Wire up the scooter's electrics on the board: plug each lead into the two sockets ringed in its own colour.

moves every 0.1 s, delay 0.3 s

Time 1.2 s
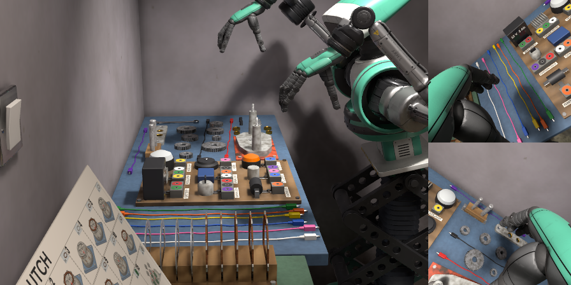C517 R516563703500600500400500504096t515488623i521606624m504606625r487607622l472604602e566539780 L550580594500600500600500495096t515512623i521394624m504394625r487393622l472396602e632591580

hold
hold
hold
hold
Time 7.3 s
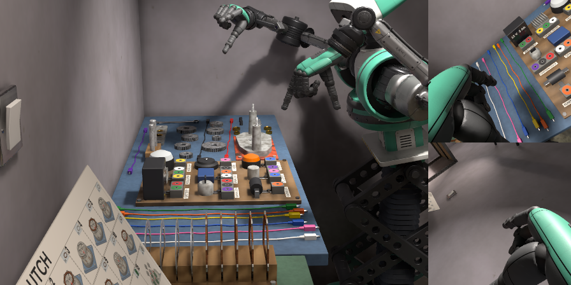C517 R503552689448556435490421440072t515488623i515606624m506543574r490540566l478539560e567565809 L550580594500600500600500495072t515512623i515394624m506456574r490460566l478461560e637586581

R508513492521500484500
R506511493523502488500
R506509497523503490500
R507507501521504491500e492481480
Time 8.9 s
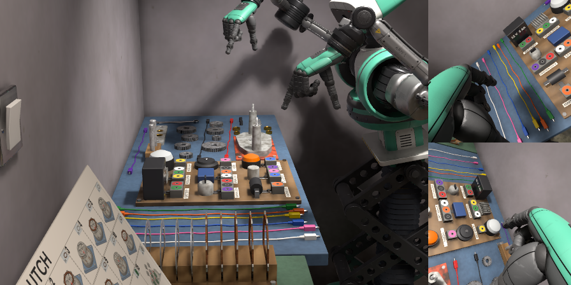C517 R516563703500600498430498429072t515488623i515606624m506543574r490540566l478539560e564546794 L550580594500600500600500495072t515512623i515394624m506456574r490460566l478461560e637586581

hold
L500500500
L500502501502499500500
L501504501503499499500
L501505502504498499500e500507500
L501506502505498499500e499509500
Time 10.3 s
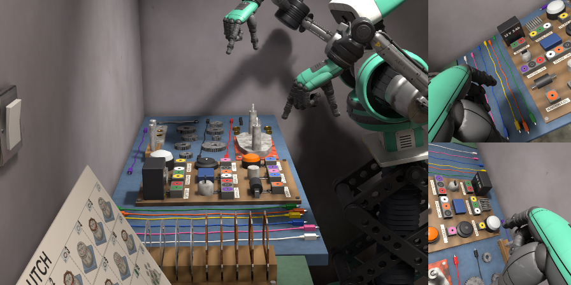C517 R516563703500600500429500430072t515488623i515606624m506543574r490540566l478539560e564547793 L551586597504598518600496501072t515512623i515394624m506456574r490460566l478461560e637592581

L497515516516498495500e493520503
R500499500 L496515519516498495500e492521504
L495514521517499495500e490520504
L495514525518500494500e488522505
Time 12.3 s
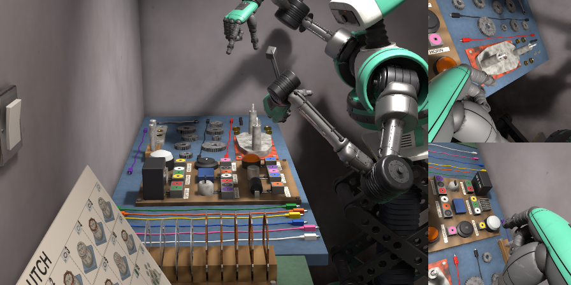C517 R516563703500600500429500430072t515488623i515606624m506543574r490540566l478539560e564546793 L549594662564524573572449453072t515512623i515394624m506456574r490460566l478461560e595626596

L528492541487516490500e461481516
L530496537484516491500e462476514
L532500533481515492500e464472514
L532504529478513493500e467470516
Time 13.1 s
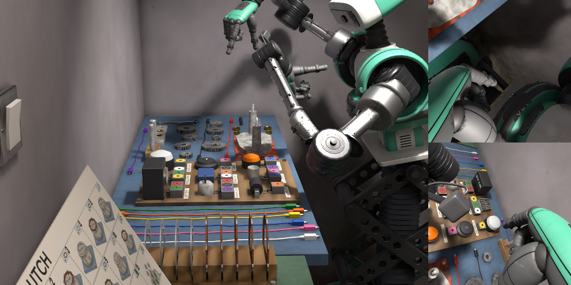C517 R516563703500600500429500430072t515488623i515606624m506543574r490540566l478539560e564546793 L572588695595514528526415453072t515512623i515394624m506456574r490460566l478461560e563612609

L521519503470503501500e484459513
L517521499469501502500e487458513
L513522495469499504500e490458512
L509522492469497505500e493458513
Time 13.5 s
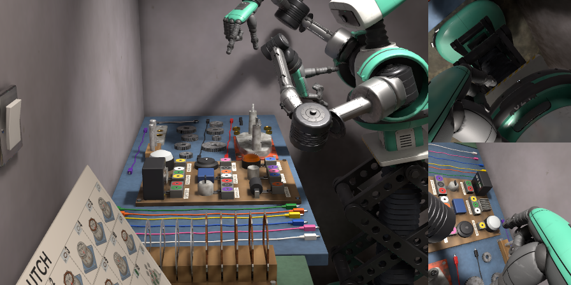C517 R516563703500600500429500430072t515488623i515606624m506543574r490540566l478539560e564546793 L583593700598517511519403486072t515512623i515394624m506456574r490460566l478461560e553597615

L506521488470495506500e497459510
L502520485471494507500e500460510
L499518482472493508500e503461508
L496516481472492508500e504463509
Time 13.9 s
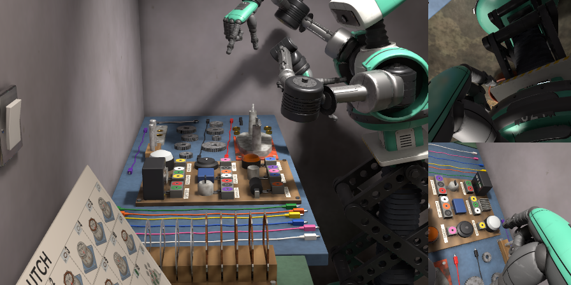C517 R516563703500600500429500430072t515488623i515606624m506543574r490540566l478539560e564546793 L589602698597525503523407528072t515512623i515394624m506456574r490460566l478461560e549580620

L495514480473491509500e507463509
L493511479475490509500e508467509
L492508478477490509500e511465506
L492508478479489509500e511472505
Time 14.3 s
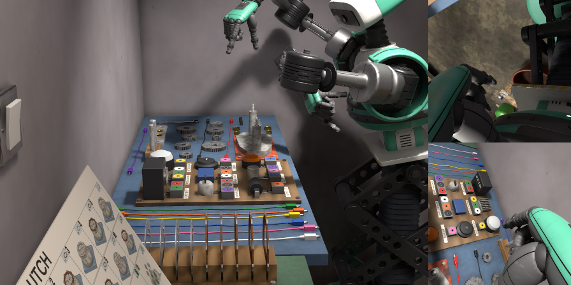C517 R516563703500600500429500430072t515488623i515606624m506543574r490540566l478539560e564546793 L588610692594535501526428564072t515512623i515394624m506456574r490460566l478461560e550564624

L490504479480490509500e511473505
L490502480482490508500e512474505
L491501481483490508500e512476505
L493500482485490507500e512480504
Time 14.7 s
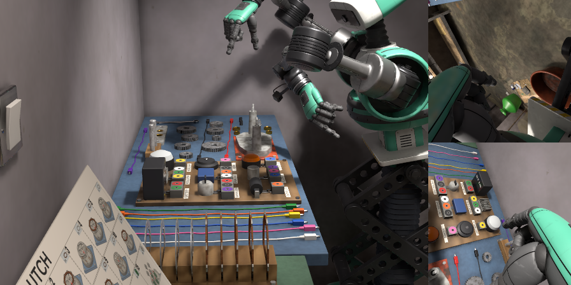C517 R516563703500600500429500430072t515488623i515606624m506543574r490540566l478539560e564546793 L586615684590544500523453585072t515512623i515394624m506456574r490460566l478461560e554551626

L494499483487491506500e511483503
L494498485488492506500e510485503
L494498487490493505500e509487503
L496498489491494505500e508489503
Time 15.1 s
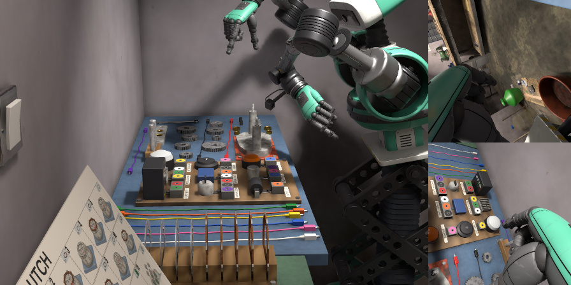C517 R516563703500600500429500430072t515488623i515606624m506543574r490540566l478539560e564546793 L582616676584555501513478597072t515512623i515394624m506456574r490460566l478461560e558542628

L496498491493495504500e507491502
L497498493495497503500e505493501
L498499495497498502500e503496501
L499499497498499501500e502497501
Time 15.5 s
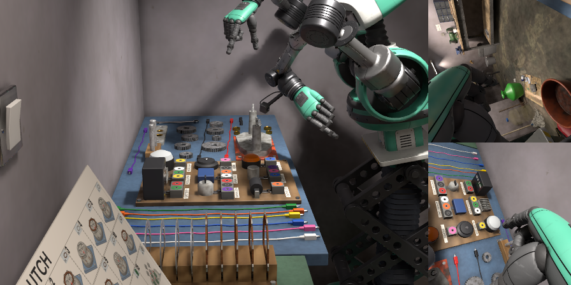C517 R516563703500600500429500430072t515488623i515606624m506543574r490540566l478539560e564546793 L579616670579561502502495600072t515512623i515394624m506456574r490460566l478461560e562537629

hold
hold
hold
R492495498500501499500t500503501i500497501 L497502500t500497501i500503501
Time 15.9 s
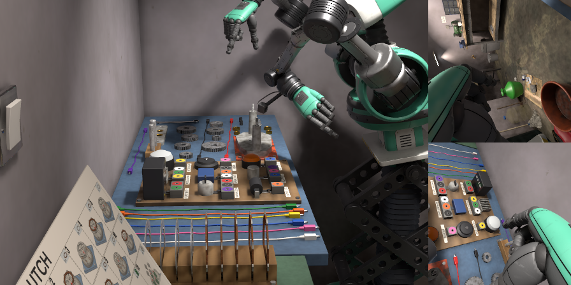C517 R516563703500600500429500430072t515488623i515606624m506543574r490540566l478539560e564546793 L578615667577564501498500600072t515512623i515394624m506456574r490460566l478461560e564535629

R483494496499502498500t500509502i500492502 L493504500t500491502i500508502
R471504492496505496500t500511501i500489501 L488507500t500489501i500511501
R463518490494508495500t500512500i500487500e488509486 L485508500t500488500i500513500
R456530490493510494500t500510500i500489500e486514486 L483509500t500490500i500511500
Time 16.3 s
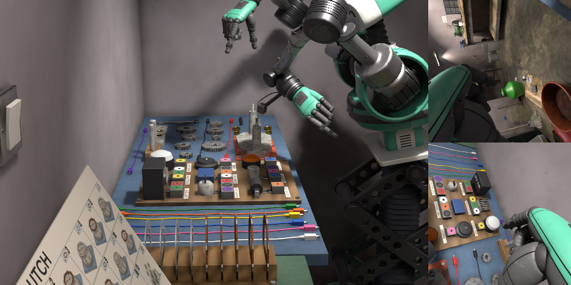C517 R515561703501600499428500430069t515489624i515604624m506543574r490540566l478539560e564546792 L577616667577564501498501600069t515511624i515396624m506456574r490460566l478461560e564535629

R455535490493510494500t500511500i500488500e485516484 L482510500t500489500i500512500
R455539489493509495500t500513500i500487500 L482510500t500487500i500513500
R456540489493509496500t500511500i500488500 L482511500t500489500i500512500
R457541489492509496500t500510500i500488500 L481510500t500490500i500512500
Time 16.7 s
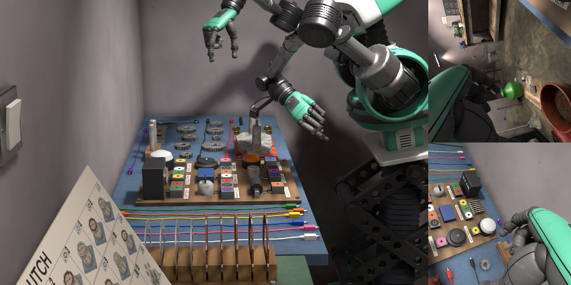C517 R502567700507600493423501437048t515503624i515589625m506543574r490540566l478539560e559549786 L572619667577564501499500600048t515497625i515411625m506456574r490460566l478461560e561538631

R458541490492509496500t500509500i500495500 L481510500t500491500i500512500
R461539490492508496500t500504500 L483509500t500491500i500505500
R465535491493508497500t501510498i501487497m500500499r500500499l501500499 L485508500t500497500
R472529493493508497500t500501500i500498500m500501500r500501500l501500500 L488507500t501489497i502514496m500500499r500500498l501500499
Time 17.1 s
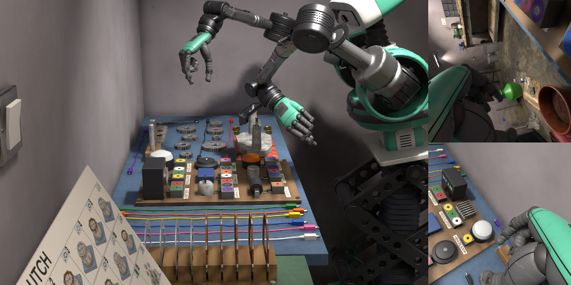C517 R484583695512598482415501447026t515517625i515573626m506543574r490540566l478539560e553558779 L564623667577564501498500600026t515483625i515427626m506456574r490460566l478461560e557541633

R478523495493508498500t500507499i500494499m500501500e496511488 L491506500t500498500i500503500m499500500r500500499l501500500
R485516497495505499500t501521494i502483494m500500498r500500498l500500498e497508491 L494504500t500495499i500503499m499500500
R490510498498503500500t499499500i499503500m500500501r499500500l500499500 L495502500t501481494i502515494m500500498r500499498l500500498
R495505498 Lt499499500i499499500m501500500r500500501l500501500
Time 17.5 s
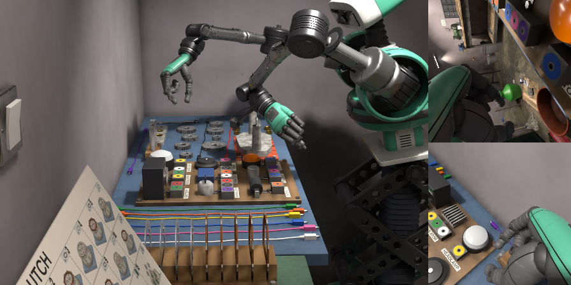C517 R469599691516594470410501457015t516525624i516566625m506544574r490540566l479539560e548568770 L557627667577564501498500600008t516472623i517440624m506456574r490460565l479461559e555545635

Rt499488503i498513504r500500501l500500501 Lt501492498i501506498m501500499r500500499l500500499
Lt499510503i498488504m500500502r500500501l500500501
Lr500500501
hold
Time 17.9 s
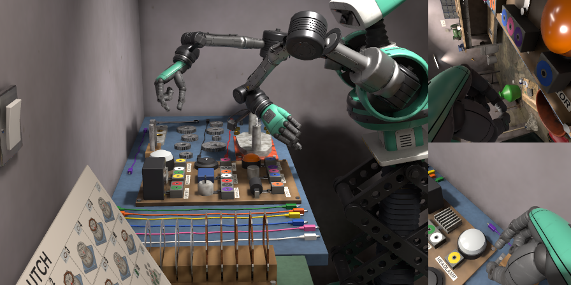C517 R465603690515593466408501461013t515527624i515567625m506544575r490540566l479539559e548570767 L555628667577564501499500600000t516464622i517444623m506456573r490460565l479461559e554546636

hold
hold
B500504500
B501512500
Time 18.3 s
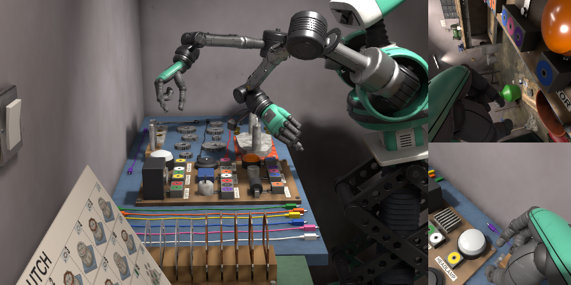C517 R465603690515593466408501461017t515525624i515569626m506544575r490540566l479539560e548570767 L555628667577564501499500600010t515471624i515435626m506456575r490460566l479461559e554546636

B502522501
B503531501
B503540502
B504548501
B504554502
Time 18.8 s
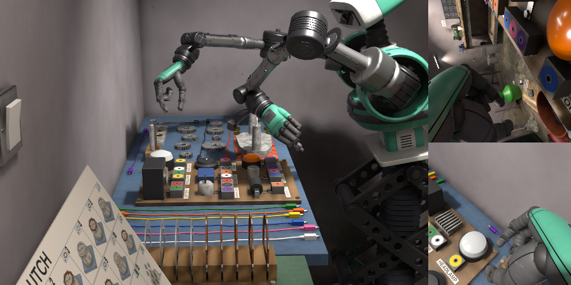C517 R465602687515593466408500461017t515525624i515569626m506544575r490540566l479539560e547570763 L555627664577564501499501600010t515471624i515435626m506456575r490460566l479461559e553546631

B505559502
B505565502
B506569502
B506572502
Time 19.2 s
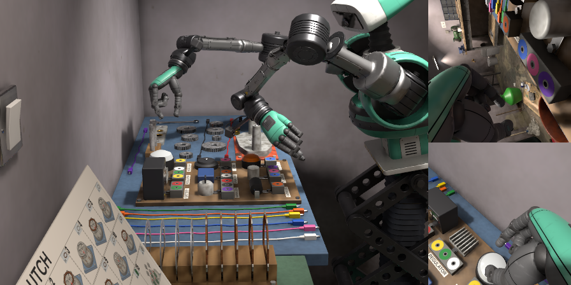C517 R463603670515593466408500461017t515525624i515569626m506544575r490540566l479539560e545570744 L553628648577564501498501600010t515471624i515435626m506456575r490460566l479461559e551546613

B506573503
B506573503
B506572503
B506569502
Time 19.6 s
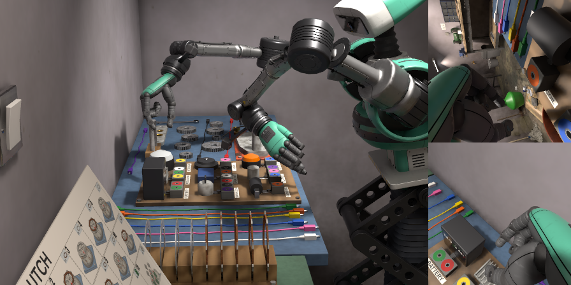C517 R460603639515593466408500460017t515525624i515569626m506544575r490540566l479539560e541570717 L550628617577564502497500600010t515471624i515435626m506456575r490460566l479461559e549546586

B505566502
B505561502
B504556502
B504549501
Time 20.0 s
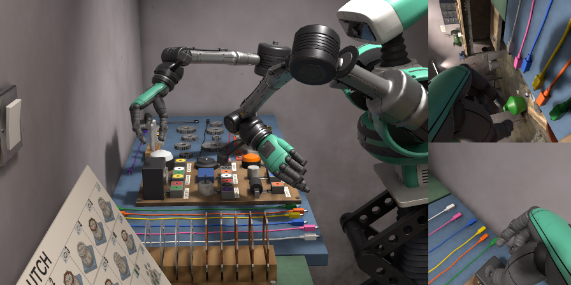C517 R457603609515593467409501459017t515525624i515569626m506544575r490540566l479539560e538570687 L547628588577564502497500600010t515471624i515435626m506456575r490460566l479461559e546546556

B503542501
B503533501
B502524501
B501515501
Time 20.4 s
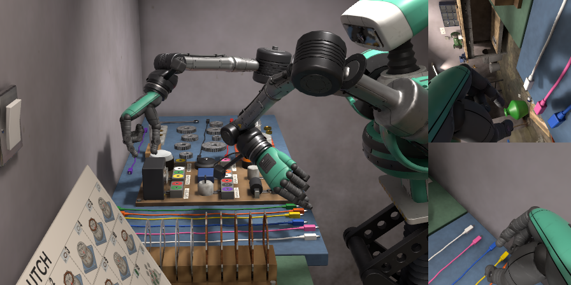C517 R455603585516593467409501459017t515525624i515569626m506544575r490540566l479539560e535570664 L545628564577564503496500600010t515471624i515435626m506456575r490460566l479461559e544546533

hold
hold
hold
hold
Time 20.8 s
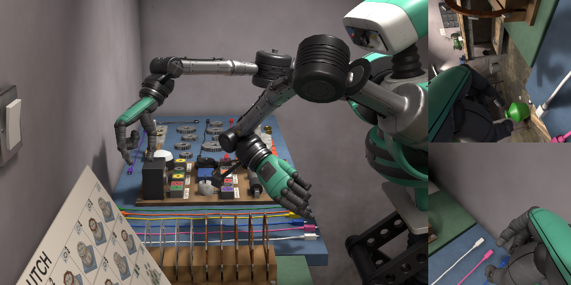C517 R454603574516593467409501459017t515525624i515569626m506544575r490540566l479539560e534570653 L544628554577564503496500600010t515471624i515435626m506456575r490460566l479461559e543546522

hold
R500499499 L500498499
R501495501 L501490501
R501492504 L501484503
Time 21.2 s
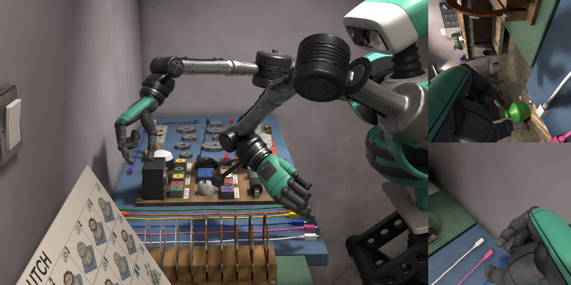C517 R454603574516593467409500459017t515525624i515569626m506544575r490540566l479539560e534570652 L545628554577564503496501600010t515471624i515435626m506456575r490460566l479461559e544546522

R502496507500501500500 L501491505500501500500
R502502508 L501504506
R502506507500501500500 L501512505500501500500
R500505505 L500512502500501500500
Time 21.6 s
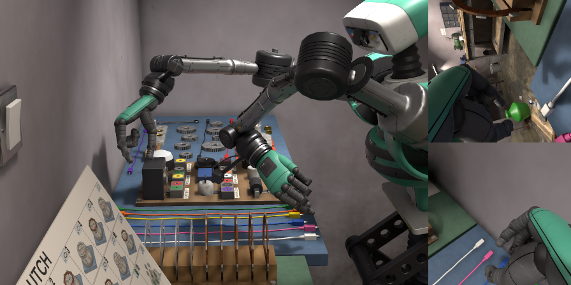C517 R454601574516593467409500459017t515525624i515569626m506544575r490540566l479539560e534570653 L544624554577564503496500600010t515471624i515435626m506456575r490460566l479461559e545544521

hold
R501500500
hold
L500500500
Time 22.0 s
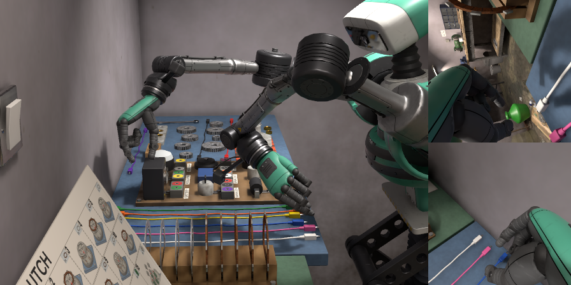C517 R455602577515593466408500460017t515525624i515569626m506544575r490540566l479539560e534570656 L545627556577564502497500600010t515471624i515435626m506456575r490460566l479461559e543546523

hold
hold
L501507501
L502515502
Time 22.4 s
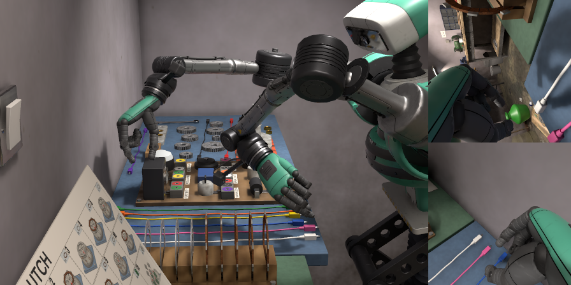C517 R455603577515593466408500460017t515525624i515569626m506544575r490540566l479539560e534570657 L545628555577564502498500600010t515471624i515435626m506456575r490460566l479461559e543546523

L502524503
L502527503
L501527502
L501522501
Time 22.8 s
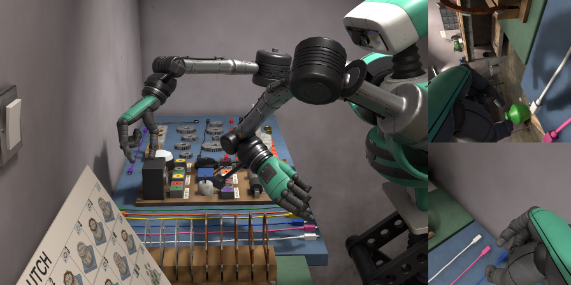C517 R455603577515593466408500460017t515525624i515569626m506544575r490540566l479539560e534570657 L545630556577564502498500600010t515471624i515435626m506456575r490460566l479461559e542548524

L500515500
L500509500
L500504500
hold
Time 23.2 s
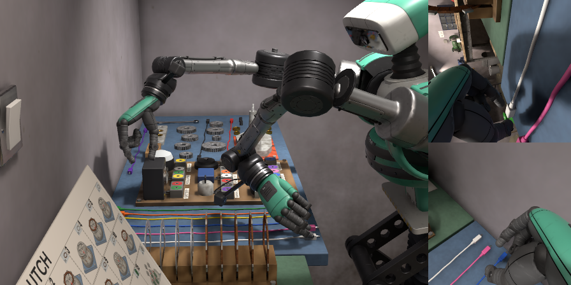C517 R454603577515593466408500460017t515525624i515569626m506544575r490540566l479539560e534570657 L545640557577564502498501600010t515471624i515435626m506456575r490460566l479461559e538554526

hold
L501501500e501496504
L501500500t501497500i500503500e501496504
Lt501495500i501505500e501497501
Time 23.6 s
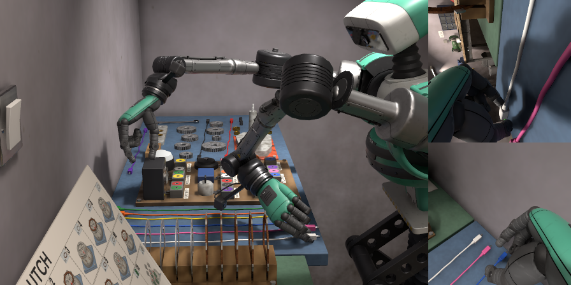C517 R455603577515593466408500460017t515525624i515569626m506544575r490540566l479539560e534570657 L545643557577564501498501600010t514471624i515435625m506456575r490460566l479461559e538555527

Li501506500
L501500500t501496500i501507499
Lt500496500i501508499
hold
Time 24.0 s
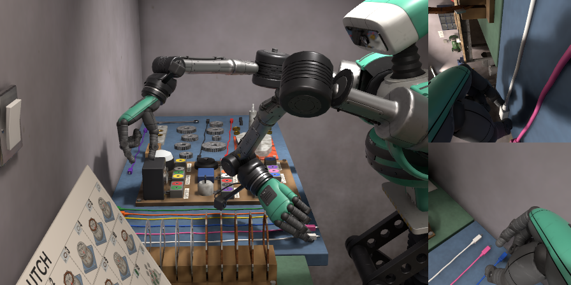C517 R455603577515593466408500460017t515525624i515569626m506544575r490540566l479539560e534570657 L545643557577564501498501600007t515468624i515436626m506456575r490460566l479461559e538554528

Lt500496500i501507500
Lt501498499i501506498m500500499
Lt501493497i502510496m500500497r500499498l500500498
Lt502488496i503514494r500500497l501500497
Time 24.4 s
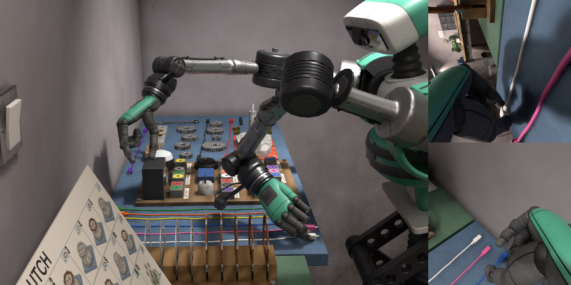C517 R455603577515593466408500460017t515525624i515569626m506544575r490540566l479539560e534570656 L545643556577564501498501600002t515465624i515440626m506456575r490460566l479461559e538554528

Lt501488496m500500497r500500497
Lm500500497r500500497l501499497
Li502514495m500500497r500500497
Lm500500497r500500497l500500498
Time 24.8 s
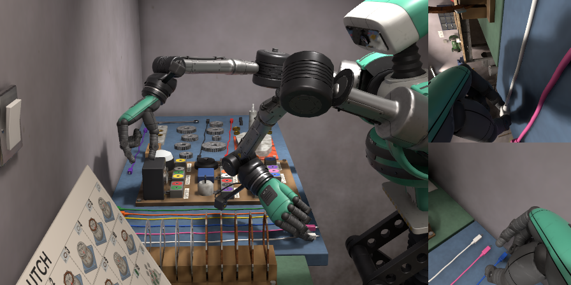C517 R455603577515593466408500460017t515525624i515569626m506544575r490540566l479539560e534570656 L546642556577564501498501600000t515464624i516442626m506456572r490460564l479461557e538554528

Lm500500497r500500497l500500498
hold
R500501500 L499495500500501501500m500500497r500499497l500499498
R500502500 L497484500500503500500
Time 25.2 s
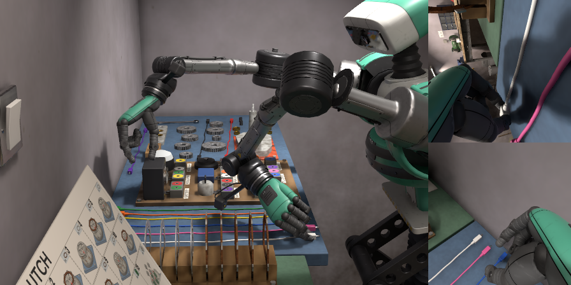C517 R455603577515593466408500460017t515525624i515569626m506544575r490540566l479539560e534570656 L545643556577564501498501600000t515464624i516442626m506456569r490460561l479460555e538554528

R500504500 L495476500500508500500t501491497i502511496m500500497l500499498
R501505499 L495474501500513500500t501495499i501507498m500499498r499499499
R501506499 L495475501500517500500t501496499i501506498r499498500l500499500
R501507499 L495474501500519500500m500500501l500500501
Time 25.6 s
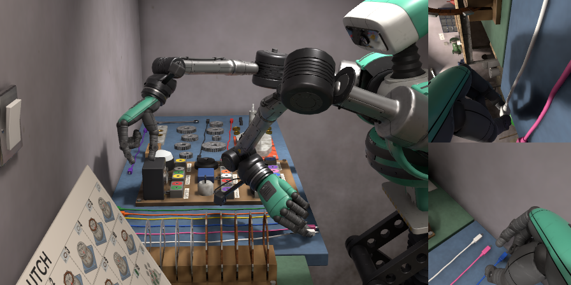C517 R454603577515593466408500460017t515525624i515569626m506544575r490540566l479539560e534570657 L545639556577564499500501600000t515464624i516442626m506456565r491459557l479459552e539553527

R500507500 L495474501500520500500t501494498r500500501
R500507499500501500500 L494474501500521500500m500501502r500500501l501501501
R501507499500502500500 L494474501500521500500
R501508499500502500500 L494474501499520500500
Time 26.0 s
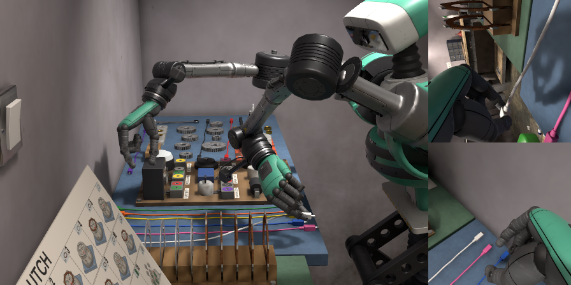C517 R455606577515593466408500460017t515525624i515569626m506544575r490540566l479539560e534571657 L542630556575564484520500598001t515465624i516442625m507455564r490457557l478458552e541546529

R501508500500502500500 L494474500499520499500
R500508500 L493474500500521499500
R500507499500502500500 L493474500500521500500
R501507498 L492474499500520500500e515483497
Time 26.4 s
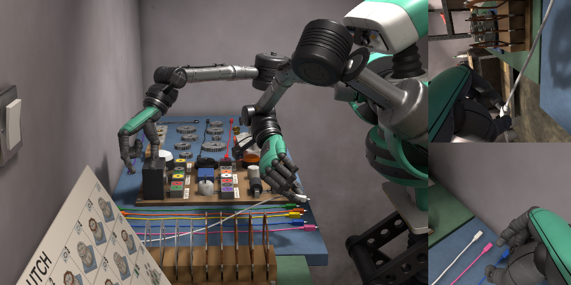C517 R455609576515593466408500462017t515525624i515569626m506544575r490540566l479539560e534573657 L539618555566564461550501586001t515465624i516442625m507456566r490458558l479459553e545540531

R501507499500502500500 L492475499500520500500e516483496
R501507500 L493475499500520500500e522478498
R501507499 L493475499500521500500e524477498
R501507499500501501500 L493475499499521500500e522481493
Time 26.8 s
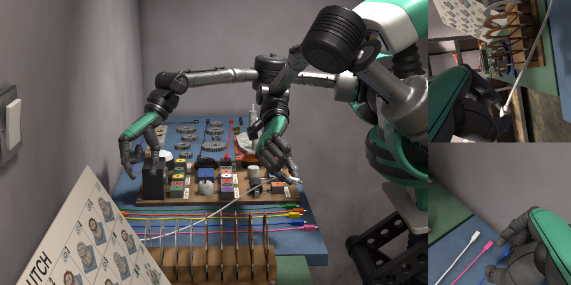C517 R455612576514593466407501464017t515525624i515569626m506544575r490540566l479539560e534574658 L535608554553564444573500568001t515465624i516442625m507456566r490458558l479459553e550534530

R501507499500502501500 L493476499500521500500e518488486
R500508499500502500500 L493477498500520500500
R500508499 L489473497500518500500
R500508499500502500500 L485466495500515500500
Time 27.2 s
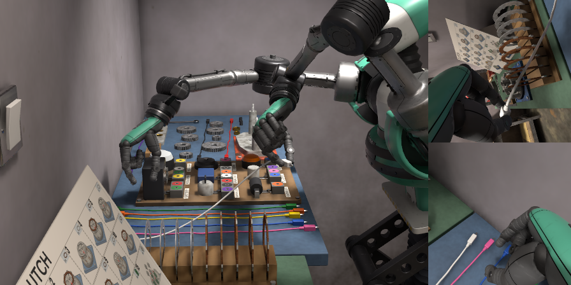C517 R455615576513593465406500465017t515525624i515569626m506544575r490540566l479539560e534575658 L532599554537564432588500548001t515465624i516442625m507456566r490458558l479459553e559526528

R501508499 L479459494500510500500
R501507499500502500500 L473453493500505500500l500500501
R501507500e500499500 L468452492t500493498i501507498
R500508500500501500500 L465452491t500492498i501508498m500499499l500500499
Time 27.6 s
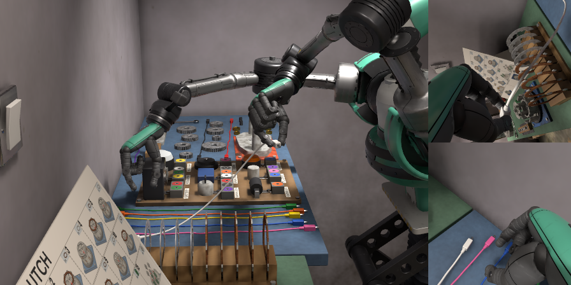C517 R455619575512593465405500468017t515525624i515569626m506544575r490540566l479539560e534576659 L526586552517564425598500522001t515465624i516442625m507456566r490458558l479459553e565523520

R500507500500501500500 L463454491t501491497i502510497m500499498r500500499l500499499
R501508499500502500500 L461457490t501490497i502511496r500499498l500499498
R500507499500502500500 L459462489t502489496i502512495
R500507500 L459466489t502488496i502513495m500500499
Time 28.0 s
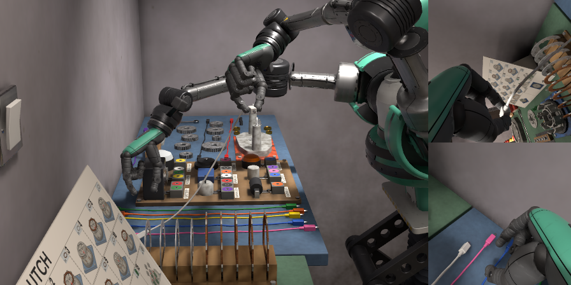C517 R455621575512593465405500469017t515525624i515569626m506544575r490540566l479539560e534576659 L514570549516564425598499520001t515464624i516442626m507456565r490458558l478459553e568522516

R500506500500501500500 L460472490
R501505500500502500500 L462477491
R501505500 L465482492e489504517
R500504500500501500500 L468485493e490504517
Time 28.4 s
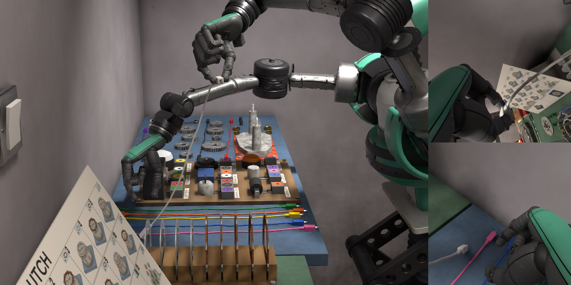C517 R455625575511593465404500471017t515525624i515569626m506544575r490540566l479539560e534577659 L496552545516564425598499520000t515464624i516442625m507455563r490457556l478458551e565523519

R500504500500501500500 L472489494
R500502500 L475492494
R501503499 L479494495
R501502500500501500500 L483495496t501490497i501510497
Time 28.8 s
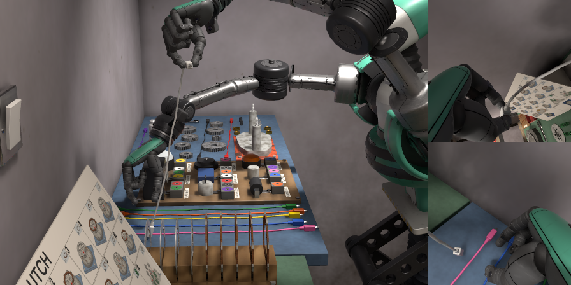C517 R455627575510593464404500473017t515525624i515569626m506544575r490540566l479539560e534578659 L482545541516564425598499520000t515464624i517442625m507455563r490457556l478458551e561525525

R501502500 L487497497t501491497i501509497r500500499
L491498498t501495499i500505499
R500500500 L494500498m500500501r500501501l501500501
L497502499m500500502r500501502l501501502
